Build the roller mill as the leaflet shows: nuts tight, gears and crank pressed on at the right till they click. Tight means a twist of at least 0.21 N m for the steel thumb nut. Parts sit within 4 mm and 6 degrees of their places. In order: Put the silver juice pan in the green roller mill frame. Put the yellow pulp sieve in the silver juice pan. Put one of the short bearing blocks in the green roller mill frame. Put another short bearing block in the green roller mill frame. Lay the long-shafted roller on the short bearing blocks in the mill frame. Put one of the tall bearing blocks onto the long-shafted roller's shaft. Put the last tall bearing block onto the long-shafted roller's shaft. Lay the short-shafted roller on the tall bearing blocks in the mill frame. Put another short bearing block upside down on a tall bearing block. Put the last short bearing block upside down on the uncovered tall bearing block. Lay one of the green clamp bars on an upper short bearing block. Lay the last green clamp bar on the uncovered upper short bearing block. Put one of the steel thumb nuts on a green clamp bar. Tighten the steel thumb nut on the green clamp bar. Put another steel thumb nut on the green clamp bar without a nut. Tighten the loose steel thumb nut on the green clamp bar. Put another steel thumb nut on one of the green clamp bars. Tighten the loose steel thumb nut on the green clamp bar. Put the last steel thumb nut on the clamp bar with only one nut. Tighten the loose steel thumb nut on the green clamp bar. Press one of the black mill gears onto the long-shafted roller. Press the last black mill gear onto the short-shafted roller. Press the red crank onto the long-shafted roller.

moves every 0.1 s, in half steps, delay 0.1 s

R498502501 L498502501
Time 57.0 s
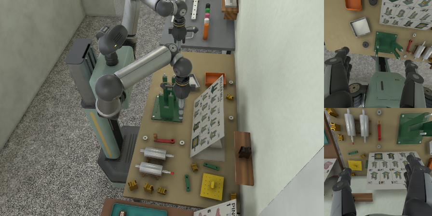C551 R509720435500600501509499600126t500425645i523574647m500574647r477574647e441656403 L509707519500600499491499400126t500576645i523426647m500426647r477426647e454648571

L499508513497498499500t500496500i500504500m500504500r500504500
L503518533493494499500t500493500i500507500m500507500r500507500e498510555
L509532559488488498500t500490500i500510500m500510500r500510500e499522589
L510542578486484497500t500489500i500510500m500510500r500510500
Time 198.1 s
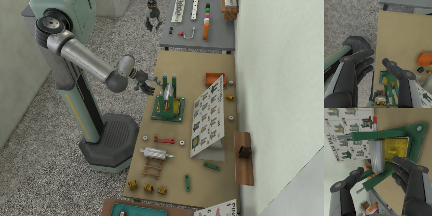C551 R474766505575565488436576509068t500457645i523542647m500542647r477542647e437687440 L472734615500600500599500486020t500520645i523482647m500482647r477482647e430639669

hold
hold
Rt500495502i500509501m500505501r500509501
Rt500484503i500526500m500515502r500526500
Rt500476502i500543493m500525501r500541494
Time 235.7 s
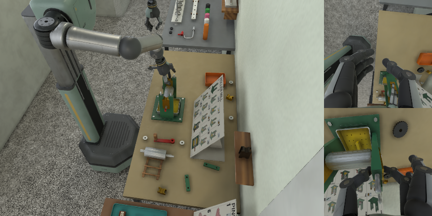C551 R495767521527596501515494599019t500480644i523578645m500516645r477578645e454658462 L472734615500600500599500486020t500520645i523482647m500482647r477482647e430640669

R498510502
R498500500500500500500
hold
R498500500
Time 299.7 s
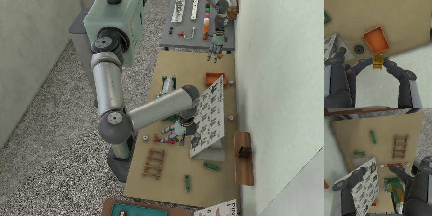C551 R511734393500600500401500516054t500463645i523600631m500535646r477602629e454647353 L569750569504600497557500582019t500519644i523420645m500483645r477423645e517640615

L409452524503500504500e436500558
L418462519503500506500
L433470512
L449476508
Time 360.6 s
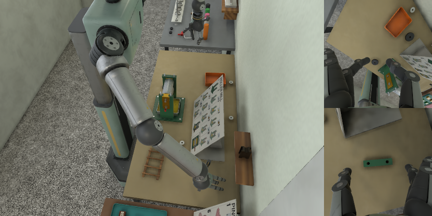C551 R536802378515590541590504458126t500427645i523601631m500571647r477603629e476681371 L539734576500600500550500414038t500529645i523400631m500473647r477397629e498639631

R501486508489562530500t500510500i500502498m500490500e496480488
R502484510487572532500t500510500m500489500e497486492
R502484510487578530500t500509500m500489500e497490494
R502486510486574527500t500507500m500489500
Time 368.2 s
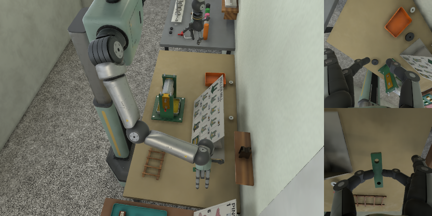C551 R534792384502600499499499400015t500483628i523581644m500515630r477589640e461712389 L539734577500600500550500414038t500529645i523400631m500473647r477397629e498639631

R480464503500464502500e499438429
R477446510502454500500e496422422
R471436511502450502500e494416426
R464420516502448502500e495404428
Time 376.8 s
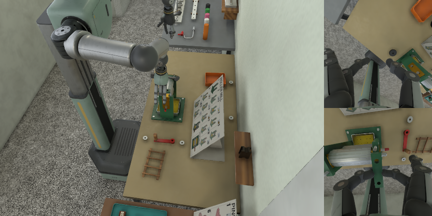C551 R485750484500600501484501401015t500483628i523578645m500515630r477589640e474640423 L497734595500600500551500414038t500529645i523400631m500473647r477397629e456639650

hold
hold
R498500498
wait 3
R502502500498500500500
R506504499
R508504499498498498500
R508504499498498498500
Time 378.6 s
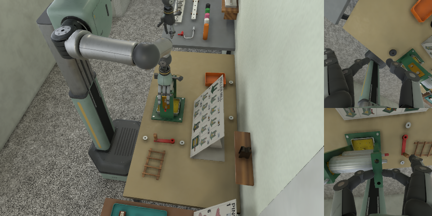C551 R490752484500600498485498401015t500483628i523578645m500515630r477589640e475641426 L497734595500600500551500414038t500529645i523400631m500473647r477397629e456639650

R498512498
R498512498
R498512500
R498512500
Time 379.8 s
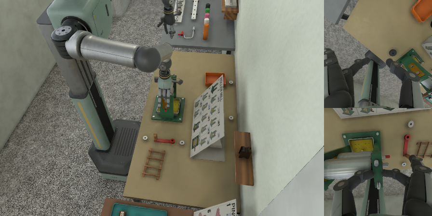C551 R490758484500600498485498401015t500483628i523578645m500515630r477589640e476645427 L497734595500600500551500414038t500529645i523400631m500473647r477397629e456639650

R498502500t500503499m500493497
Rt500501500m500499500
Rt500499500m500501500
hold
Rt500498500m500500499
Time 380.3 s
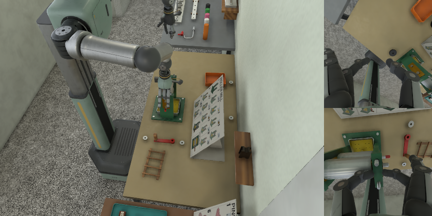C551 R490758484500600498485498401018t500482629i523578645m500517631r477589640e476645427 L497734595500600500551500414038t500529645i523400631m500473647r477397629e456639650

Rm500500499
Rt500495500m500503499
Rm500504500
Rt500497500m500502500
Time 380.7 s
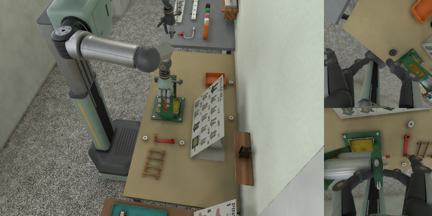C551 R490758484500600498485498401021t500479629i523578645m500518630r477589640e476645427 L497734595500600500551500414038t500529645i523400631m500473647r477397629e456639650

hold
hold
Ri500509495r500505496
Ri500514492m500501500r500506495
Ri500514492m500501501r500505496
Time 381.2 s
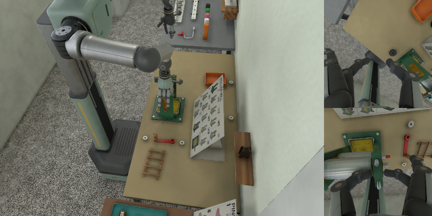C551 R490758484500600498485498401025t500477628i523585642m500520630r477590640e476645427 L497734595500600500551500414038t500529645i523400631m500473647r477397629e456639650

Ri500513492r500511491
R498494498i500509493
R498478498
R498466498i500504496r500507495
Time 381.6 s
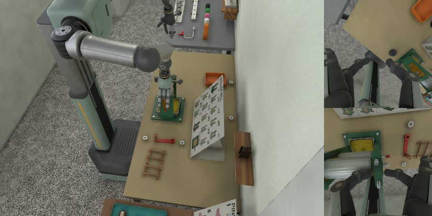C551 R490756484501600498485498401026t500477628i523597633m500521631r477595636e475643427 L497734595500600500551500414038t500529645i523400631m500473647r477397629e456639650

R496464501i500504497r500506495
R498466498i500504497r500506494
R498474498r500504497
R498480500
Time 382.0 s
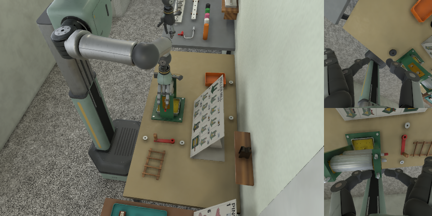C551 R490749484501600498485498401026t500477628i523602630m500521631r477601630e475639425 L497734595500600500551500414038t500529645i523400631m500473647r477397629e456639650

R498484500
R498488498
R498494498
hold
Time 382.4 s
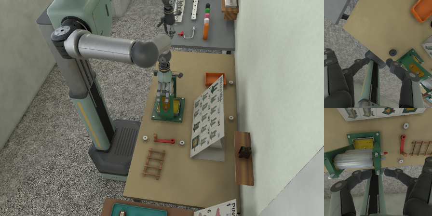C551 R490746484501600498485498401026t500477628i523602630m500521631r477602629e474637425 L497734595500600500551500414038t500529645i523400631m500473647r477397629e456639650

hold
Rt500499502m500501501
Rt500491510m500510509
Rt500475517m500528517
Rt500458516m500543515
Rt500457508m500538507
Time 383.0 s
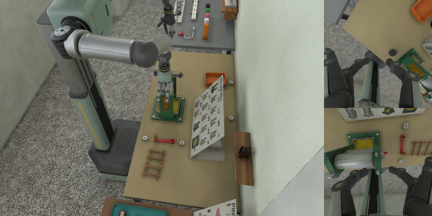C551 R490746484500600498485498401074t500456645i523602630m500548647r477602629e474637425 L497734595500600500551500414038t500529645i523400631m500473647r477397629e456639650

Rt500471501m500526500
Rt500484497m500513498
hold
hold
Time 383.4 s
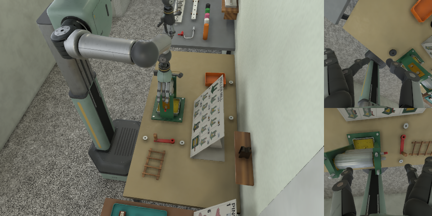C551 R490746484500600498485498401126t500426646i523602630m500574647r477602629e474637425 L497734595500600500551500414038t500529645i523400631m500473647r477397629e456639650

R507488481t500501499m500498499
R518476459t500505500m500494500
R526464435t500508500m500491500e473464456
R532462420t500510500m500490500
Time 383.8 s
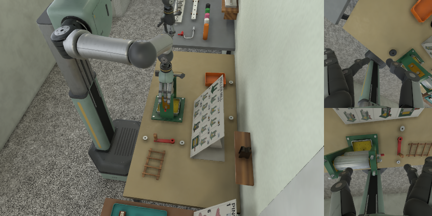C551 R494741476501600498485498401120t500430646i523602630m500568647r477602629e471632419 L497734595500600500551500414038t500529645i523400631m500473647r477397629e456639650

R539484409t500510499m500489499
R540518407500500502500t500508499m500490499
R538552415t500506500m500490500
R531580428t500506500m500490500
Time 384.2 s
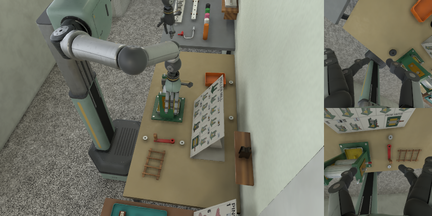C551 R503743457500600498485498401097t500440645i523602630m500555646r477602629e465633409 L497734595500600500551500414038t500529645i523400631m500473647r477397629e456639650

R523598442t500506500m500489500
R521602452502500498500t500508500m500488500
R520606457t500508499m500488500e492594489
R518608457t500509499m500488500e489598492
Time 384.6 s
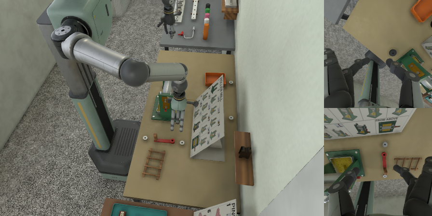C551 R508765446500600499485499401076t500448645i523602630m500541647r477602629e465649407 L497734595500600500551500414038t500529645i523400631m500473647r477397629e456639650

R514606457t500509500m500488500e497578509
R515594465500502498500t500509500m500490500
R512580472t500509500m500495500
R507568481502500498500t500509500m500496500
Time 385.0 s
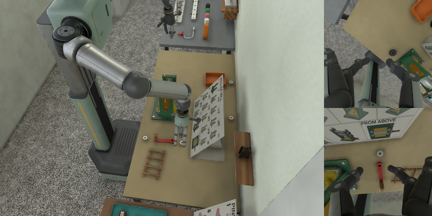C551 R511786437499600499484499401055t500457645i523602630m500529647r477602629e465664411 L497734595500600500551500414038t500529645i523400631m500473647r477397629e456639650

R506556485t500510500m500498500
R502546488t500511500
R501536494t500502500m500495499
R500530498t500505499i500496503m500489498r500496503
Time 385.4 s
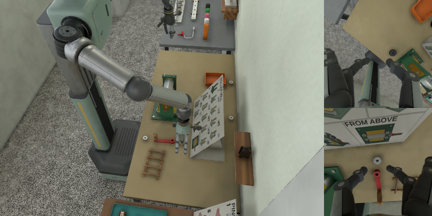C551 R513796435500600500484500401042t500467645i523602630m500527646r477602629e465671414 L497734595500600500551500414038t500529645i523400631m500473647r477397629e456639650

R500522500t500502500i500501500m500501500r500500499
R500518498i500501499m500501500r500501499
R498516500t500503500m500506501
R498514500
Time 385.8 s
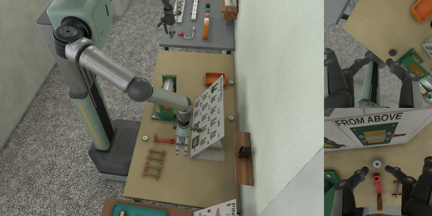C551 R513801435500600500484500401039t500469645i523602630m500525646r477602629e465674416 L497734595500600500551500414038t500529645i523400631m500473647r477397629e456639650

R498508500
hold
hold
hold
R498502500
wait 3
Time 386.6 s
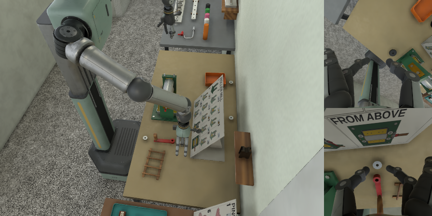C551 R513802435500600500484500401039t500471645i523602629m500527646r477603629e465675417 L497734595500600500551500414038t500529645i523400631m500473647r477397629e456639650

R494516501
R490532503
R490540503
R496534503
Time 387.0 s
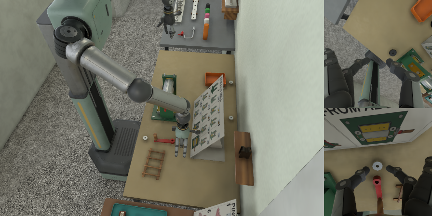C551 R512807435500600500484500401039t500471645i523602629m500527646r477603629e465679420 L497734595500600500551500414038t500529645i523400631m500473647r477397629e456639650

R498522500
hold
hold
hold
Rt500501500m500499500
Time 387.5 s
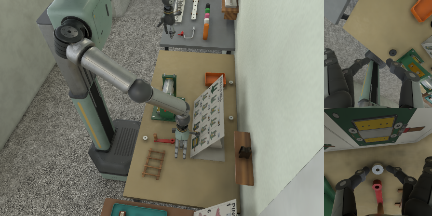C551 R512810435500600500484500401039t500471645i523602629m500527646r477603629e465681421 L497734595500600500551500414038t500529645i523400631m500473647r477397629e456639650

Rt500505500m500495500
Rt500508500m500492500
Rt500508500
Rt500504499i500499501m500494498r500499501
Rt500500501i500501500m500499500r500500501
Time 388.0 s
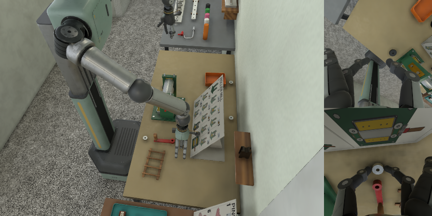C551 R512810435500600500484500401026t500477645i523602629m500521647r477603629e465681421 L497734595500600500551500414038t500529645i523400631m500473647r477397629e456639650

Rt500503499i500500501m500494498
Rt500509497i500496504m500488496r500495504
Rt500514495i500493506m500481493r500493506
Ri500494505r500492506
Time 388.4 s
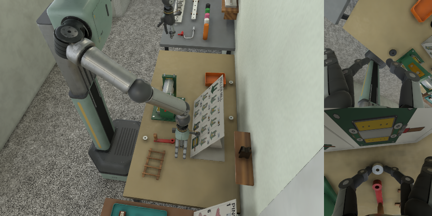C551 R512810435500600500484500401024t500478645i523600631m500519646r477598633e465681421 L497734595500600500551500414038t500529645i523400631m500473647r477397629e456639650

Ri500494505r500495504
Ri500494505r500496503
Rt500508498i500493505m500488497
Rt500504499i500495503m500493498r500499501
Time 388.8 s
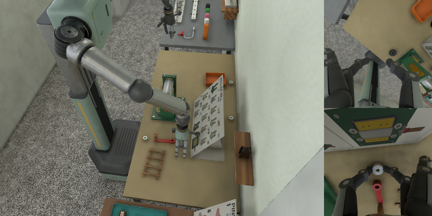C551 R512810435500600500484500401023t500479644i523593637m500519646r477590639e465681421 L497734595500600500551500414038t500529645i523400631m500473647r477397629e456639650

hold
R498496500i500498501
R498476500i500496502r500501499
R496452501500498500500
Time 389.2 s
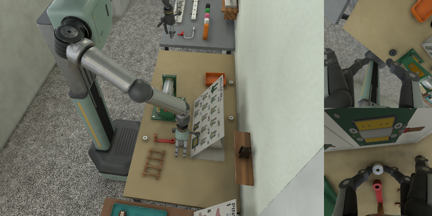C551 R511809436500600500484500401024t500478645i523588640m500519646r477589640e465679420 L497734595500600500551500414038t500529645i523400631m500473647r477397629e456639650

R489426510500486500500i500496502r500500499
R481408521500474502500i500496502r500498501
R475400532500466502500t500506498i500496502m500491497r500495503e493432457
R470398541500462500500t500507498i500496502m500489496r500493504e490438461
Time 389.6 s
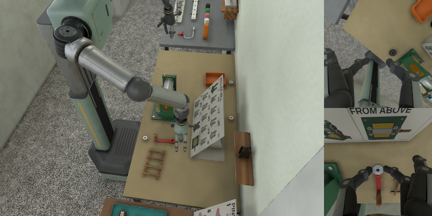C551 R509791439500600500498500400024t500478645i523583643m500519646r477588640e464665410 L497734595500600500551500414038t500529645i523400631m500473647r477397629e456639650

R467400546500460500500t500508497i500496502m500487495
R465400548500460502500t500510497m500485495
R464400552500458502500t500511496m500484494r500497501
R462404554500458502500t500512496i500498501m500482493r500497501
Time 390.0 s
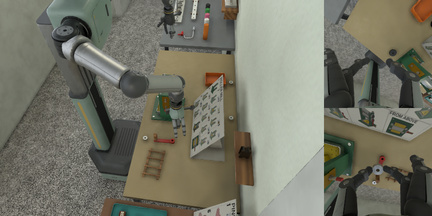C551 R502769449501600500528499404023t500478644i523579645m500519646r477582644e463650405 L497734595500600500551500414038t500529645i523400631m500473647r477397629e456639650

R458410559500460502500r500497501
R455414564500460502500t500512496r500498501
R450424568500460502500
R448438571500464502500
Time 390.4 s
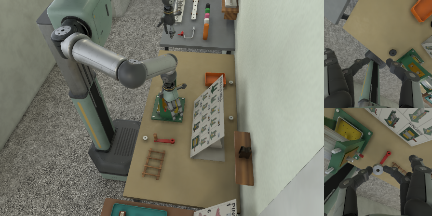C551 R493749462501600500556499417022t500479644i523578645m500519646r477578645e465639407 L497734595500600500551500414038t500529645i523400631m500473647r477397629e456639650

R454454568500468502500
R460470557500474502500
R465482548500478500500t500510497m500485495r500499500e520482539
R470492539500484500500t500506498i500499500m500490497
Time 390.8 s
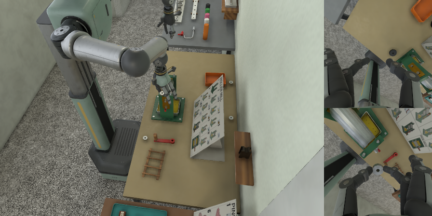C551 R484740476501600500573499432022t500479644i523578645m500519646r477578645e469633415 L497734595500600500551500414038t500529645i523400631m500473647r477397629e456639650

R478508528500490502500t500505499i500500499m500492498r500501500
R486520516500494502500i500501499r500502499
R495522505500496500500i500503499r500502499
R498518500
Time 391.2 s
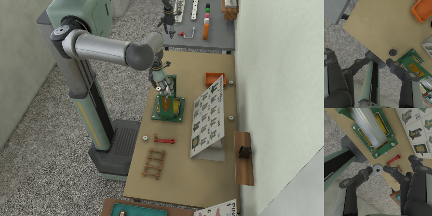C551 R480741482500600500578500437024t500478645i523578645m500519646r477579645e471635419 L497734595500600500551500414038t500529645i523400631m500473647r477397629e456638650

R498516498
R496516499
hold
R498504500
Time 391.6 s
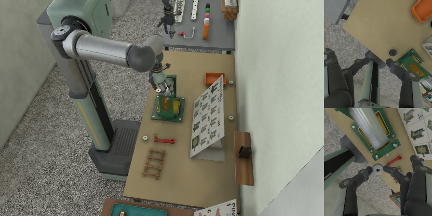C551 R480745482500600500578499438024t500478645i523580644m500519646r477579644e472637419 L497734595500600500551500414038t500529645i523400631m500473647r477397629e456638650

hold
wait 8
R500502500
R503504504
R503506506
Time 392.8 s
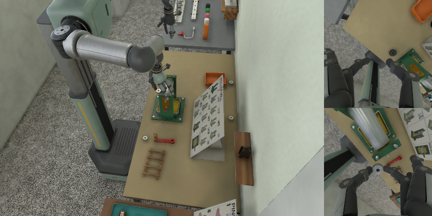C551 R481745482500600500578499438024t500478645i523580644m500519646r477579644e472637420 L497734595500600500551500414038t500529645i523400631m500473647r477397629e456638650

R503508508
R503508508
R503508506
R505508505
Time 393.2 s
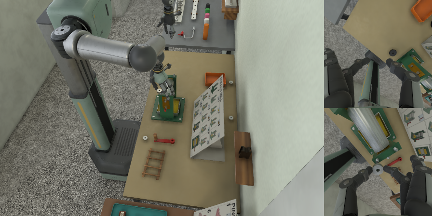C551 R482746484500600500578499438024t500478645i523580644m500519646r477579644e473638421 L497734595500600500551500414038t500529645i523400631m500473647r477397629e456638650

R505508505
R503506506500502498500
R500506502
R498506500
